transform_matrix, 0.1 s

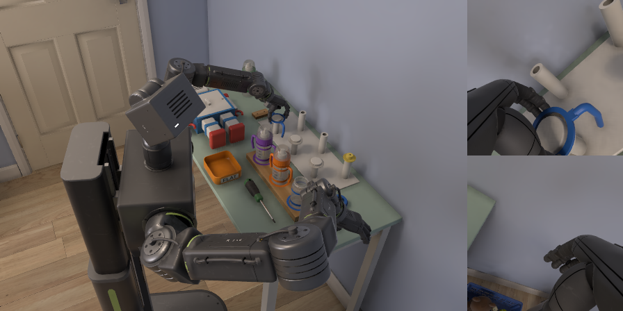R 520 -85 203, 0 0 -100, 100 0 0, 80, tips 13 -7 104, 18 86 105, 3 86 105, -11 86 102, -24 85 87. L 466 598 82, 0 0 -100, -94 -35 0, 56, tips 13 -5 105, 20 -74 106, 5 -74 105, -9 -34 53, -18 -33 48. Base. Camera 150 -780 1147, 8 74 -67, 100 -10 0
right matrix: 0.004 1.000 0.003 0.520 1.000 -0.004 0.000 -0.085 0.000 0.003 -1.000 0.203; gripper: 0.080; thumb: 0.013 -0.007 0.104; index: 0.018 0.086 0.105; middle: 0.003 0.086 0.105; ring: -0.011 0.086 0.102; little: -0.024 0.085 0.087
left matrix: 0.347 -0.938 0.001 0.466 -0.938 -0.347 -0.002 0.598 0.002 -0.001 -1.000 0.082; gripper: 0.056; thumb: 0.013 -0.005 0.105; index: 0.020 -0.074 0.106; middle: 0.005 -0.074 0.105; ring: -0.009 -0.034 0.053; little: -0.018 -0.033 0.048
base: 0.000 0.000 0.000

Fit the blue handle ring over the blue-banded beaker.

right matrix: 0.004 1.000 0.002 0.520 1.000 -0.004 0.000 -0.085 0.000 0.002 -1.000 0.203; gripper: 0.081; thumb: 0.013 -0.008 0.104; little: -0.024 0.085 0.088
left matrix: 0.351 -0.936 0.001 0.467 -0.936 -0.351 -0.002 0.598 0.003 0.000 -1.000 0.102; gripper: 0.041; thumb: 0.013 -0.012 0.105; index: 0.020 -0.069 0.106; middle: 0.005 -0.069 0.105; ring: -0.009 -0.034 0.051; little: -0.017 -0.033 0.046
